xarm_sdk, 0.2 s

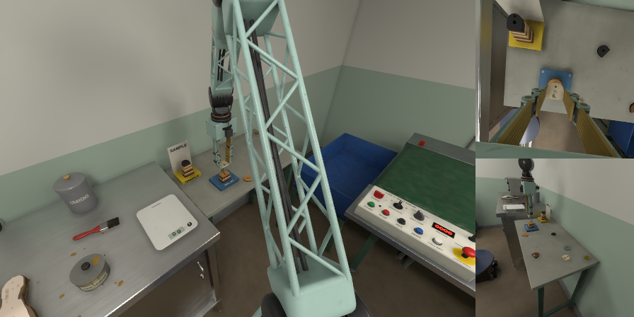R 707 -346 139, 0 0 -100, 0 -100 0, 48. Camera 45 152 779, 59 -53 -60, -67 -74 0
arm.set_servo_cartesian([707.3, -345.6, 138.5, -180.0, 0.2, -0.2])
arm.set_gripper_position(230)

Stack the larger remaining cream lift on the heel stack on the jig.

arm.set_servo_cartesian([707.1, -345.5, 136.1, -180.0, 0.2, -0.2])
arm.set_gripper_position(193)
